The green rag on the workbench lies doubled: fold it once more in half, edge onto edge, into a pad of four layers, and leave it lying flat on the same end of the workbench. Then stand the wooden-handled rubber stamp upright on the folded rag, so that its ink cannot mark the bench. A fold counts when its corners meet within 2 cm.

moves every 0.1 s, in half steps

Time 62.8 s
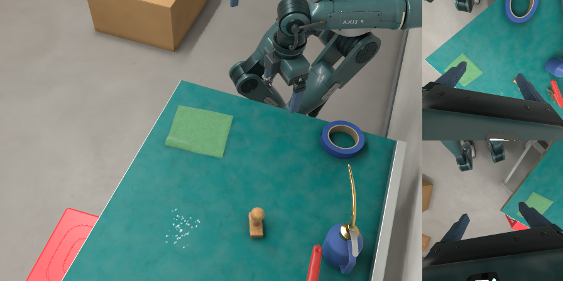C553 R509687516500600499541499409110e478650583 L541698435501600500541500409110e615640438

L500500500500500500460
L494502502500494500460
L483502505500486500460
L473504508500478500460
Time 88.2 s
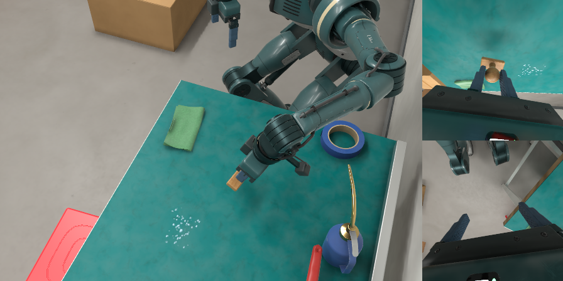C553 R509722516500600499541499409110e478686583 L519728399473594520440500420031e595681433

L457500554496488491500e484474509
L453502562496488489500
L450504563496486489500
L448502564496486489500
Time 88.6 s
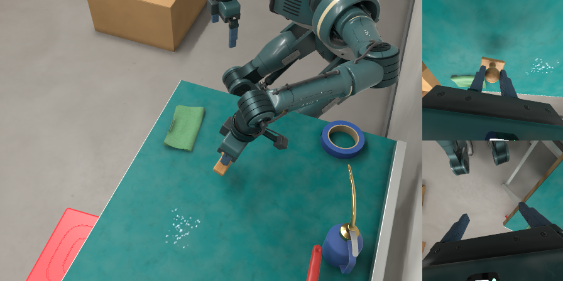C553 R509722516500600499541499409110e478685583 L510728412479597514449501414031e590675435

L450502565494486490500
L450502565494486490500
L450502563496486489500
L450502563496486489500
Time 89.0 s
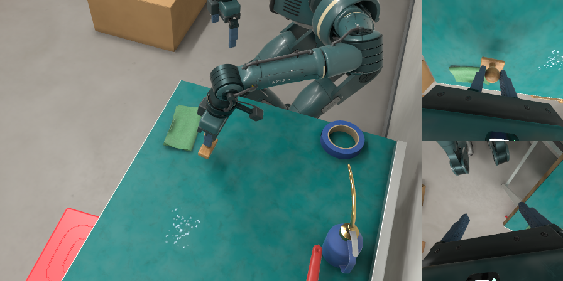C553 R509722517500600499541499409110e478686583 L499729426487599508458501409031e579669439

L450502565496488489500
L450502565496488489500
L450502565496486489500e435494530
L452506562496486489500e436506528
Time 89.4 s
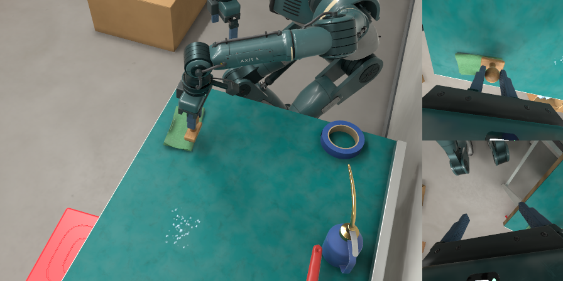C553 R509722517500600499541499409110e478686583 L488729440495600503468501405031e565665446

L460522550496488491500e447526513
L470538538498492494500e460542497
L484540519499496496500e482536492
L494532507
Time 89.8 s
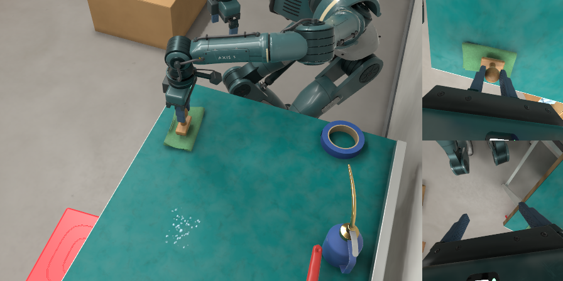C553 R509722516500600499541499409110e478686583 L482736448500600500474500403031e556672447

L499524503
L502520499
hold
L502508499500500500500
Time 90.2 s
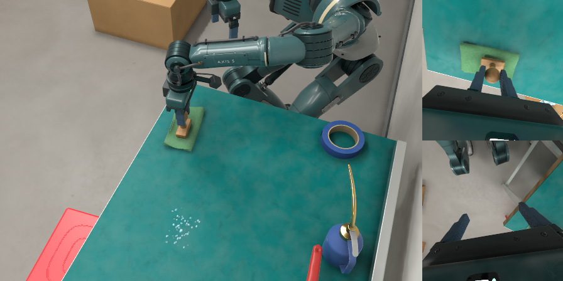C553 R509722517500600499541499409110e478686583 L482739449500600500474500403031e556673447

hold
hold
L499506498500500500529
hold
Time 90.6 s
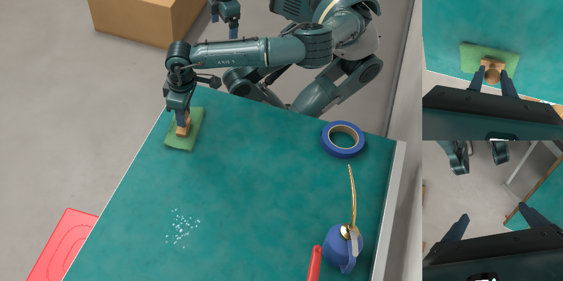C553 R509722517500600499541499409110e478686583 L482740448500600500474500403039e556673447

hold
hold
hold
hold
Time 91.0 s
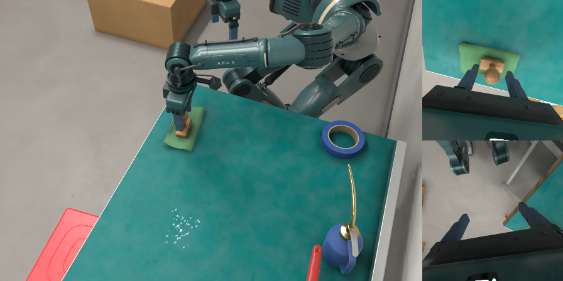C553 R509722517500600499541499409110e478686583 L482740448500600500474500403060e556673447

L500496500
L500478500
L500454500
L503430501e507482506
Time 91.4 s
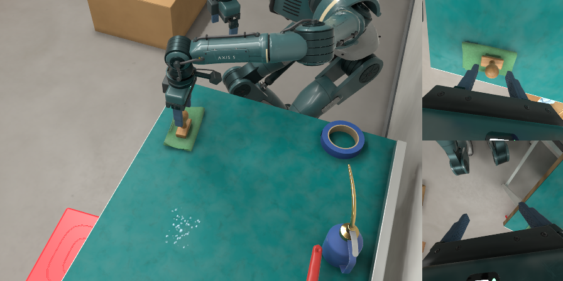C553 R509722517500600499541499409110e478686583 L482733448500600500474500403060e557671447

L507418502e510484503
L524418506e523478499
L540426510e537472496
L545442510
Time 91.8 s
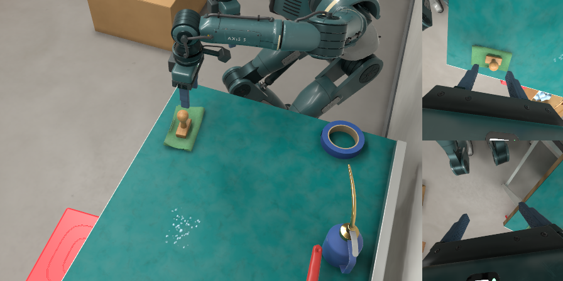C553 R509722517500600499541499409110e478686583 L488716450499600500474499403060e562667447

L538458509
L521478505
hold
hold
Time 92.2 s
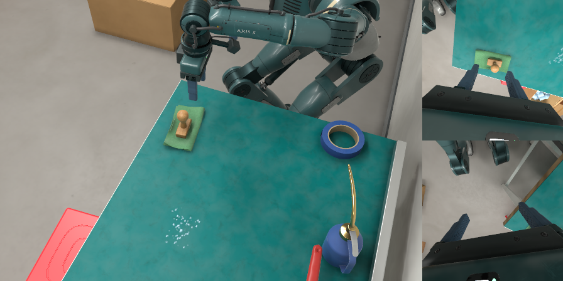C553 R509722517500600499541499409110e478686583 L492712450500600500474500403060e567664446

L500502500
hold
hold
hold
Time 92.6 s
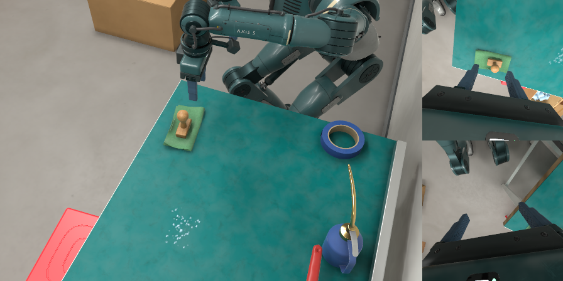C553 R509722517500600499541499409110e478686583 L492713450500600500474500403060e567664446

hold
hold
hold
hold
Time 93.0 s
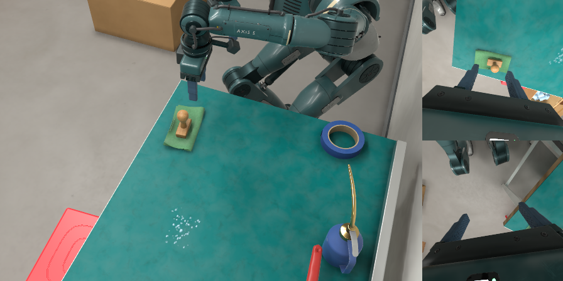C553 R509722517500600499541499409110e478686583 L492713450500600500474500403060e567664446

done
